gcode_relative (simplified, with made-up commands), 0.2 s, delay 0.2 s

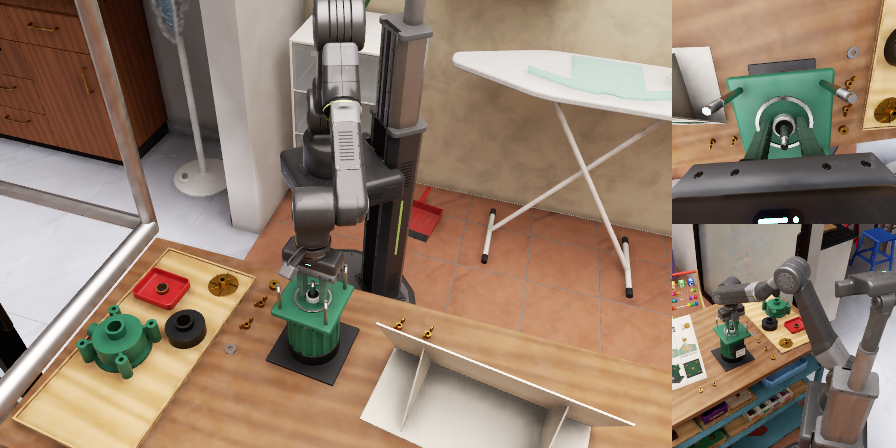R 301 515 180, 0 0 -100, 70 -71 0, 33. Base. Camera 552 1203 1037, -29 -68 -67, -92 38 2

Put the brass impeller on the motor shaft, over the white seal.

G91 G1 X0.6 Y0.6 Z12.9 A0.0 B0.0 C0.0 S41.7
